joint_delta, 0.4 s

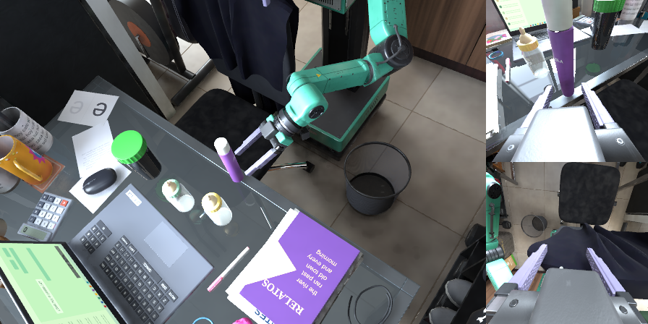R joints 152 2 -132 54 -22 106 -143, 390 13 1077, 0 0 -100, 0 -100 0, 80. L joints 59 40 -45 83 61 -49 2, 712 194 863, 76 -40 -51, -46 -89 0, 58. Torso joints 567. Camera 955 602 1697, -25 -43 -87, -62 76 -20

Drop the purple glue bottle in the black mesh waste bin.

R501500500501500500501500 L546395470333503545434500
